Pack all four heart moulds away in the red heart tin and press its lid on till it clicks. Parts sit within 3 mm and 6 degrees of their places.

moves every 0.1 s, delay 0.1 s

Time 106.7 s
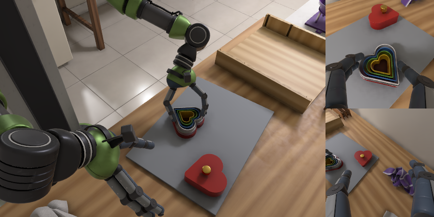C550 R496620311571570498508489401126t500425646i512574647m488574647e397589355 L522664385520571433402509481079t500547645i512457647m488446646e454590457

Lt500505500i500495500m500496500
Lt500508500i500489500m500494500
Lt500506500i500491500m500497500
Lm500501500
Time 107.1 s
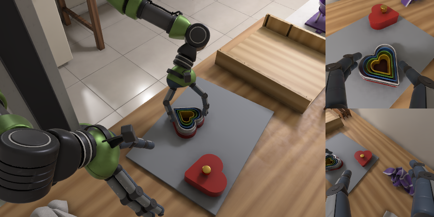C550 R496620311571570498508489401126t500425646i512574647m488574647e397589355 L522664385520571433402509481088t500552645i512452647m488442646e454590457

Lt500501500m500505500
Lt500502500i500497500m500504500
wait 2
L499498500
L499497500
hold
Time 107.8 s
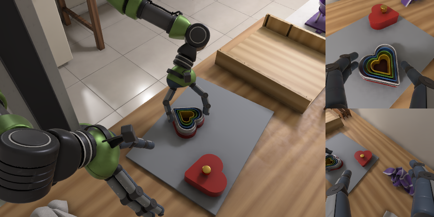C550 R496620311571570498508489401126t500425646i512574647m488574647e397589355 L522664385520571433402509481096t500557646i512444647m488444646e454590457

L499498501
hold
hold
L499495501
L499490500t500497500i500503500m500503501
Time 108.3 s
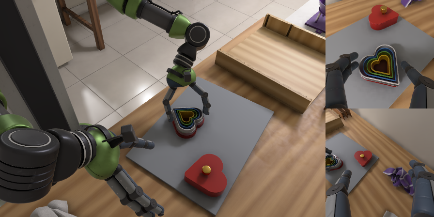C550 R496620311571570498508489401126t500425646i512574647m488574647e397589355 L522664385520571433402509481096t500557646i512444647m488444646e454590457

L500479496501498500500t500496500m500504500
L501471489502495501500t500497500m500504500
L503470477505490502500t500495500i500505500m500505500
L504476465508485504500t500491500i500509500m500509500
